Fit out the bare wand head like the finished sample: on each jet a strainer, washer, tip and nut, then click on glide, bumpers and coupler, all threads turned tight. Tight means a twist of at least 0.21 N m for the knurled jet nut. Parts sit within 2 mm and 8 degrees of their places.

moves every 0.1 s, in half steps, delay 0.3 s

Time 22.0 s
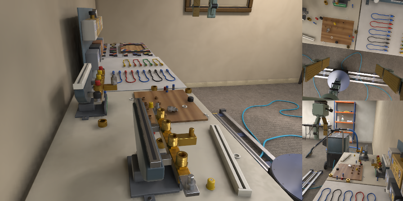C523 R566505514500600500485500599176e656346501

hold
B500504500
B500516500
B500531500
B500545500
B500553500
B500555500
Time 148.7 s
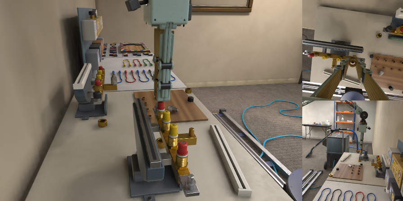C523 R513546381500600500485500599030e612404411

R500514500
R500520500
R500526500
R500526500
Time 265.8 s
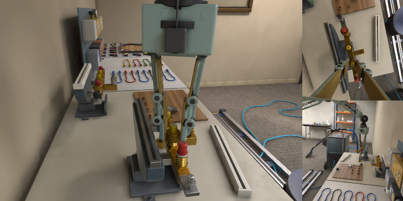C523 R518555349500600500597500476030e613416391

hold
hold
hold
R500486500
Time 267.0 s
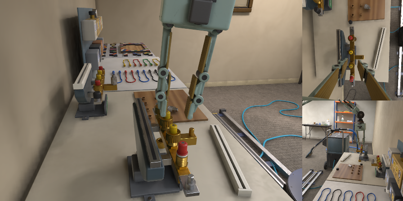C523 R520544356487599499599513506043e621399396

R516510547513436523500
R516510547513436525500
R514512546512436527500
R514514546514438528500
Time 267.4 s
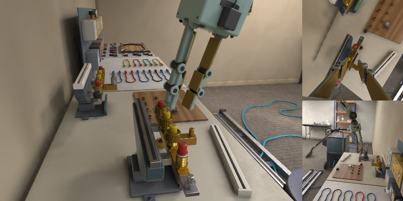C523 R524545367471595494581528552043e628385403

R514516546516440528500
R513518544517444526500
R513518542517448524500
R512524538518450522500
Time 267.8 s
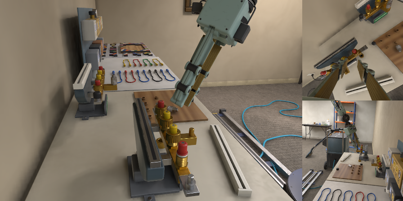C523 R527548377456589486542534584043e631378410

R512528537517450524500
R509536541516450528500
R508544537517448533500
R503554531517450534500
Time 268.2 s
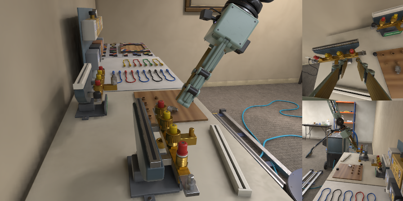C523 R530552385447582478500526597043e629378418

R493566523515452534500
R481572510512460529500
R470566496506478518500
R467554484
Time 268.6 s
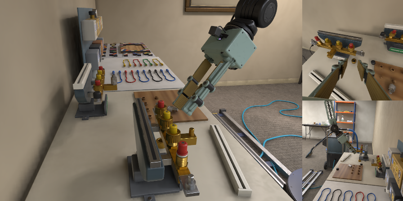C523 R531562393439572467461509592043e620386426

R472534486
R483520492
R493508496
R495504497
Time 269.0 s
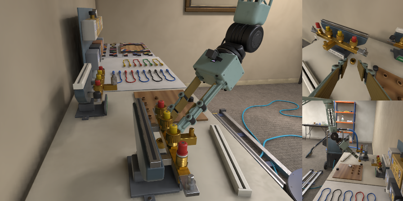C523 R525574391437567461447500585043e609403430

hold
hold
hold
R486514491
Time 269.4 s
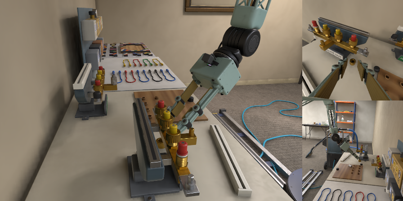C523 R523576391437567461448500585043e607406429

R473528484
R465538480
R469532483
R478522487
R488516491
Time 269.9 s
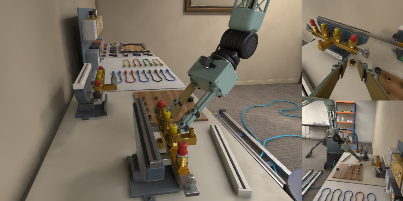C523 R520579389437567461448500585043e606409427

hold
R498502500
hold
R500500500
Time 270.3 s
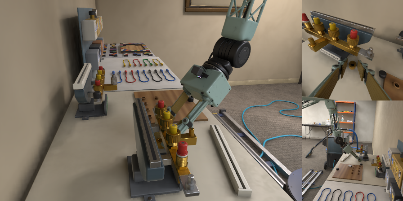C523 R516584386437567461448500585043e603415425

R500500500500500500479
hold
hold
hold
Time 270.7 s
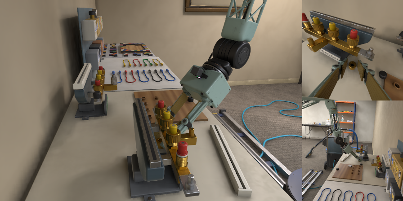C523 R515585386437567461448500585043e603415425

hold
hold
R502498500
R514484509
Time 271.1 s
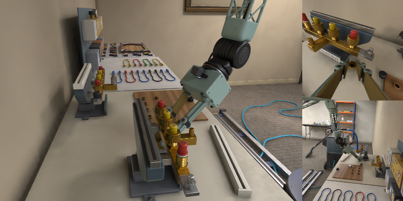C523 R515585386437567461448500585030e603415425

R529466519
R547444527
R557434529
R557416521500502498500
R551406509500506498500
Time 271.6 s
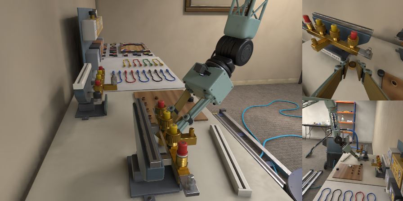C523 R518581388436567461448500586030e605412426

R538400488500510498500
R522400466500514498500
R506412438500516498500
R496426417502518498500
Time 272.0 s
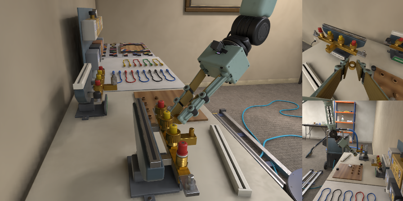C523 R530565392435566463450500587030e614394429

R485448402502520500500
R480466393502522502500
R475484388500522502500
R476494386500520502500
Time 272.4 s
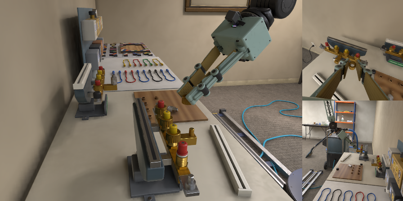C523 R532547382433567470460501591030e628379418

R476498386500518502500
R475498388500516502500
R479502399500514502500
R482504412500510502500
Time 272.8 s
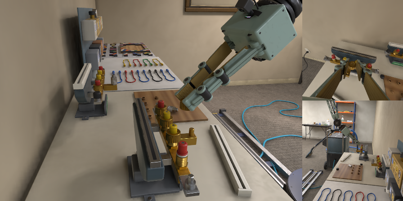C523 R527542360429568481474500597030e635379399

R486504435499506504500
R491504459
R493504478
R497506487
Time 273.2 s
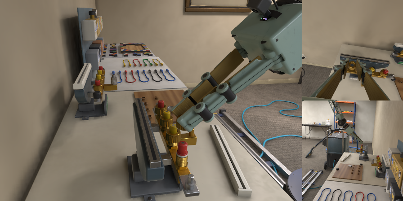C523 R523542339428568489484500599030e638386383

R499506494
R500506498
hold
hold
